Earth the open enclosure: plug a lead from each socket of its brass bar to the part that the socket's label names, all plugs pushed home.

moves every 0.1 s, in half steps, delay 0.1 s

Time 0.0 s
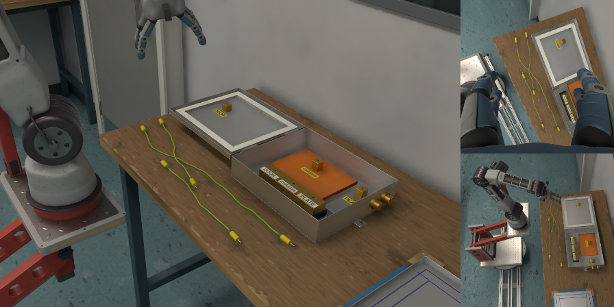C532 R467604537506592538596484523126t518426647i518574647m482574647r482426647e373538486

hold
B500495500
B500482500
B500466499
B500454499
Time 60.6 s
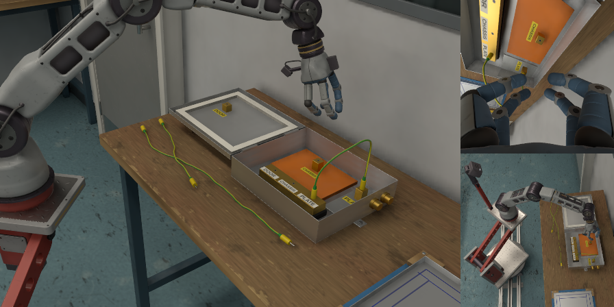C532 R563643525532593482544502590030t518478630i518523631m482520646r482480647e451570519

R459506493506468520500
R460510493506468520500
R460508493506468522500
R461512491504468521500
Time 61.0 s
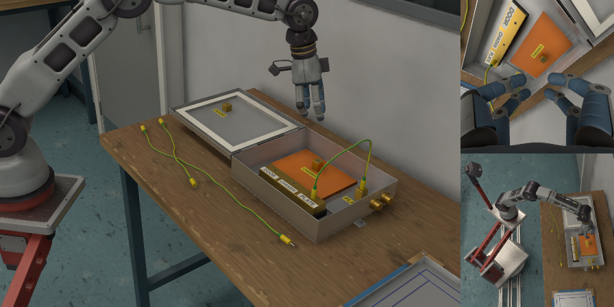C532 R553644524520598495518501598030t518478630i518523631m482520646r482480647e448566514

R461514491502468521500
R461514490500470520500
R463516490499470522500
R463516490497468522500
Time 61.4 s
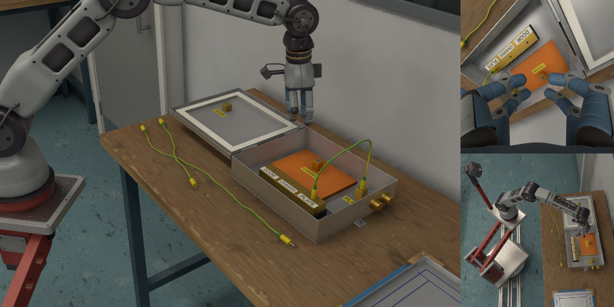C532 R545647522508600499497501600030t518478630i518523631m482520646r482480647e448565513

R463516492496468520500
R463514492496468520500
R462514494495468521500
R462514494493470521500
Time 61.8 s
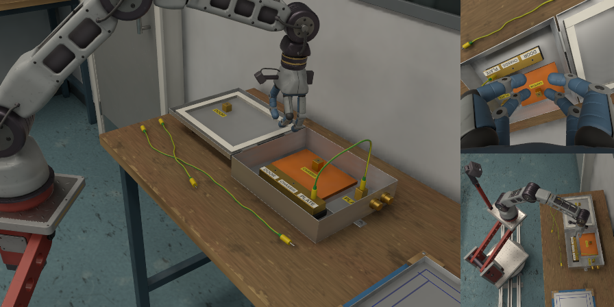C532 R535650520491600496470501596030t518478630i518523631m482520646r482480647e449567513

R462514496492470519500
R462514496490468518500
R464514498490468518500
R464514498488468518500
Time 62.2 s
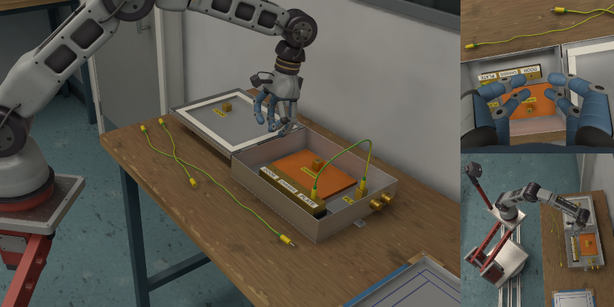C532 R528653519481597488451501587030t518478630i518523631m482520646r482480647e449567515

R462514498488468516500
R461514500486470515500
R463514500484470515500
R463514500484468515500
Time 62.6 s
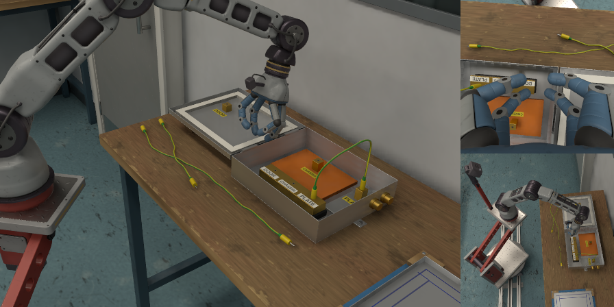C532 R518656518473592472430501571030t518478630i518523631m482520646r482480647e448566520

R461512502485468513500
R460514504483468511500
R460516504483468511500
R460514504483468511500
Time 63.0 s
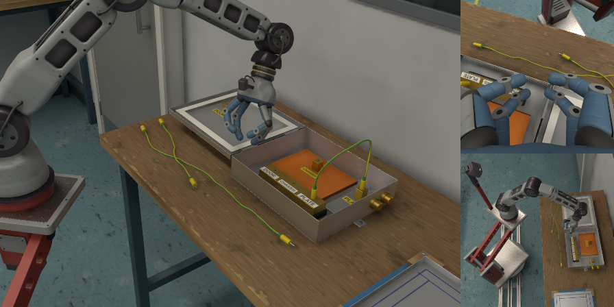C532 R511659518473586457416501555030t518478630i518523631m482520646r482480647e445565524

R458514503482470508500
R458516505480470508500
R458516505480468506500
R458516505480468506500
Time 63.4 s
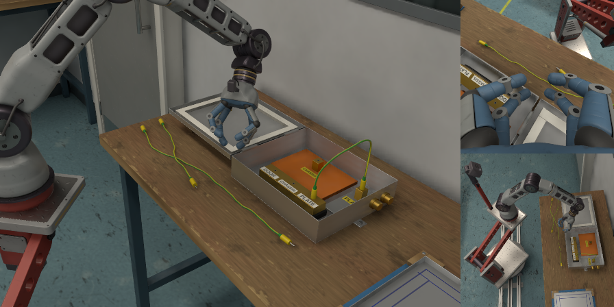C532 R502662518479578440406501534030t518478630i518523631m482520646r482480647e440562529

R458516505481468504500
R458518505481468504500
R458516505481468502500
R458520503480470500500
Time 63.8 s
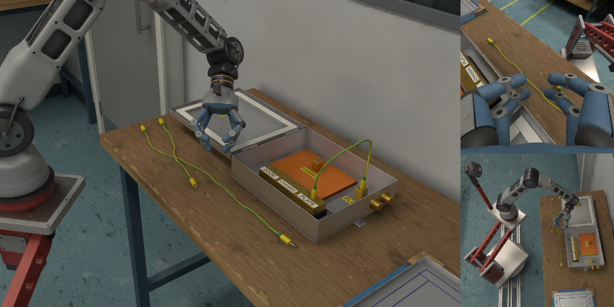C532 R493665519493567426400500510030t518478630i518523631m482520646r482480647e435559535

R458522503480470500500
R461522502480468500500
R463524500482468498500
R466526499482472496500
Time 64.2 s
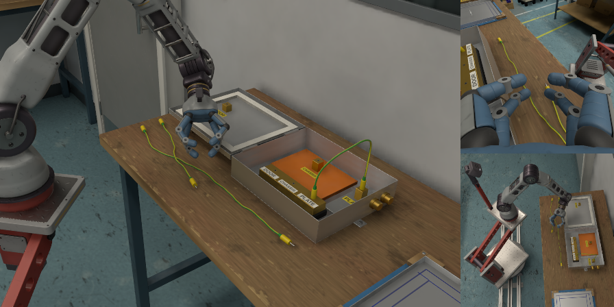C532 R484670519514554417401500483030t518478630i518523631m482520646r482480647e429558543

R472528496484476497500
R481526494489480495500
R489524494491484496500
R493522492492488498500
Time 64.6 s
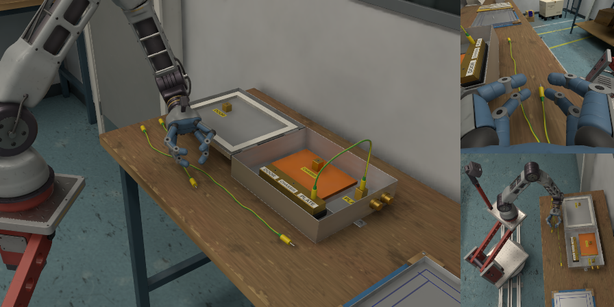C532 R479675518530545416406500466030t518478630i518523631m482520646r482480647e429561548

R497516495
R500504498500498500500
hold
R500500500
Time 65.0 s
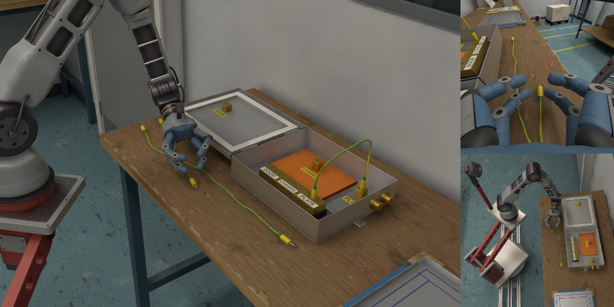C532 R479677517534542416407500462030t518478630i518523631m482520646r482480647e430563549

hold
hold
hold
R500510492
R499520484
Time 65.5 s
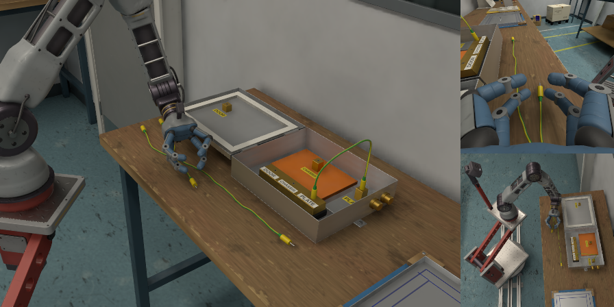C532 R479678517534543416407500462030t518478630i518523631m482520646r482480647e430563549

R500526482
R501524486500502498500
R502522490
R501518494500500500500
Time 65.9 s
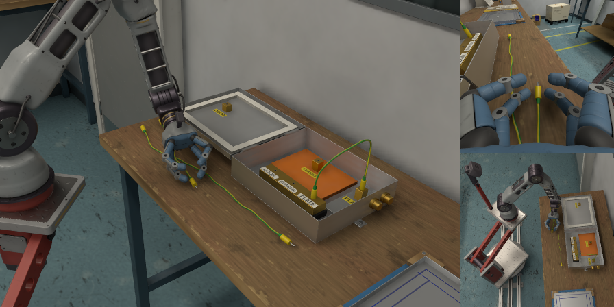C532 R479683514533542416407501463030t518478630i518523631m482520646r482480647e433566550

R500510498
hold
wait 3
Rm500483497r500517496
hold
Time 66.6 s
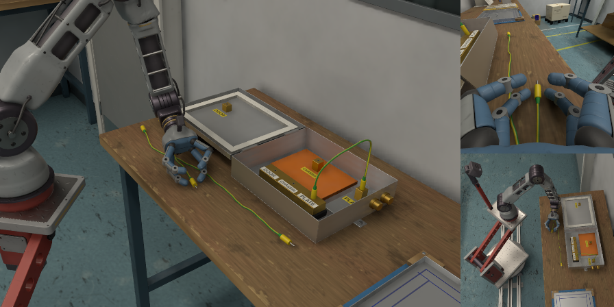C532 R479684513534542416407500463030t518478630i518523631m482520646r482480647e435568550

hold
Rm500485495r500516495
Rm500482493r500520493
hold
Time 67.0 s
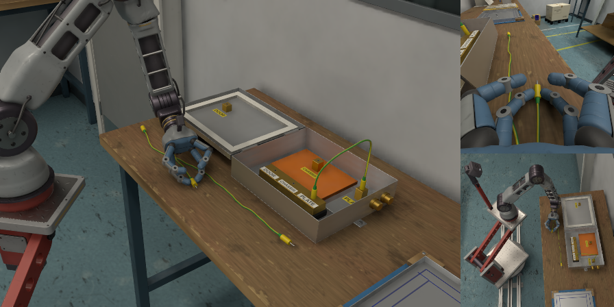C532 R479684513534542416407500463030t518477630i518523631m482512646r482488646e435568550

hold
R500502498
Rr500518492
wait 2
R499476496503504503500
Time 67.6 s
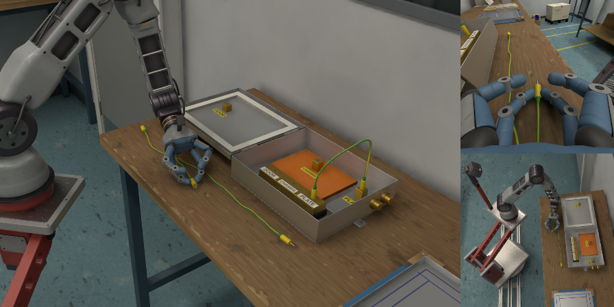C532 R479684513534542416407500463030t518478630i518523631m482512647r482489647e435567550

R496446491507508504500
R495420476515514505500
R494410462519518506500
R493404445523522507500
